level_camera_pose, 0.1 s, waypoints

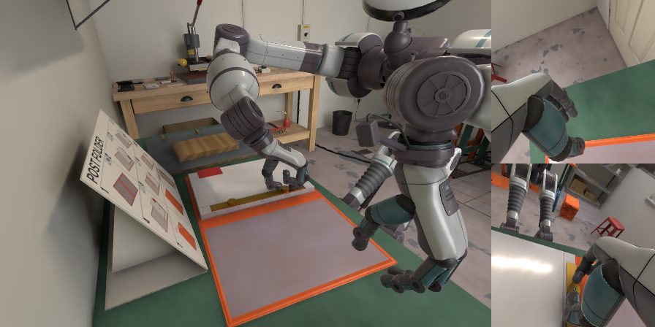R 97 410 615, -2 100 0, 100 2 -3, 8, tips 24 37 132, 26 75 136, 9 55 82. L 192 325 285, -32 90 31, -55 -44 71, 41, tips 22 -28 153, 30 -88 154, 6 -89 154. Base. Camera 434, -2 46 89, 100 5 0
R524603404498600500600502497008t500500500i500500500m500500500 L548581321468590531445456571041t500500500i500500500m500500500 B500500500

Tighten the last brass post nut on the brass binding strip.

R523603404500600499586500449000t501508497i503487493
